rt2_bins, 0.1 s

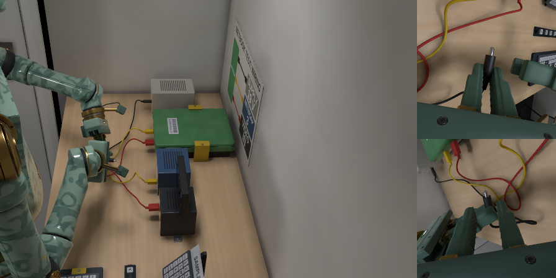R 349 49 135, 49 59 -64, -33 -55 -76, 26. L 355 87 108, -2 -71 -71, -44 -63 64, 11. Base. Camera 51 -929 1064, 42 65 -64, 87 -49 8

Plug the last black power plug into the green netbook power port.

0 125 125 131 128 128 128 196 132 132 128 132 127 128 254 128 128 128
